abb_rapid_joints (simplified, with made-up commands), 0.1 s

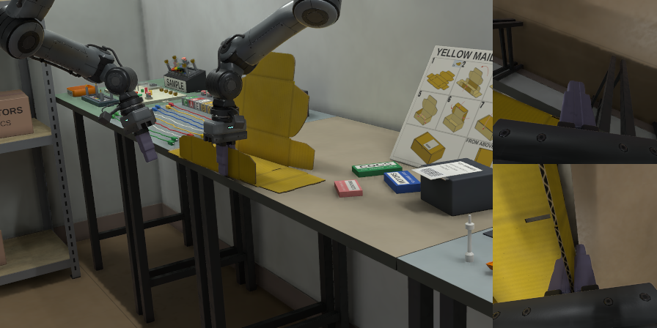R joints 45 -8 -108 68 -62 -33 87, 226 101 836, -6 1 -100, -97 23 6, 7. L joints -36 22 18 101 -69 -38 45, 178 328 850, 7 -33 -94, 22 93 -30, 0. Torso joints 632. Base. Camera -969 -1135 1327, 69 67 -27, 68 -73 -7
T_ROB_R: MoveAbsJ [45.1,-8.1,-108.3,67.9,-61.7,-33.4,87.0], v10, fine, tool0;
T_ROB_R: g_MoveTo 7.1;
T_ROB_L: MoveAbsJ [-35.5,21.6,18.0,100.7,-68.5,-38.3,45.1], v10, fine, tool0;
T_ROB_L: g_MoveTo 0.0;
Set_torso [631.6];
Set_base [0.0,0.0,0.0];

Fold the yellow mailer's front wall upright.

T_ROB_R: MoveAbsJ [44.8,-8.0,-108.8,68.4,-61.3,-34.5,87.3], v20, fine, tool0;
T_ROB_R: g_MoveTo 4.7;
T_ROB_L: MoveAbsJ [-35.6,21.6,18.0,100.8,-68.5,-38.3,45.1], v10, fine, tool0;
T_ROB_L: g_MoveTo 0.1;
